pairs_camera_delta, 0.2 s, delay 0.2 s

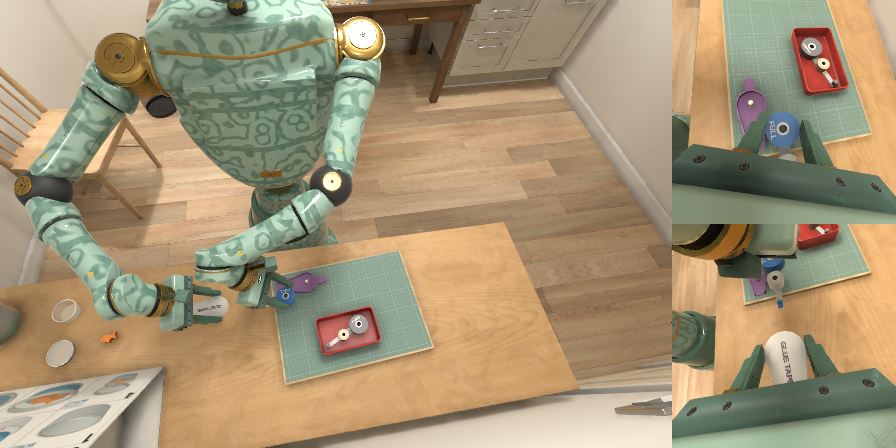R -290 198 790, 58 28 76, 21 85 -47, 54. L -124 175 812, 60 45 66, -13 87 -47, 45. Base. Camera 1727, 2 -48 -88

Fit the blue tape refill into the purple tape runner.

R: position x=+0 y=+0 z=+0 grip=-10 | L: position x=+32 y=-28 z=+26 rotation rx=+0.0 ry=+0.0 rz=+0.0 grip=-10 | base forward=+0 left=+0 turn_left=+0.0
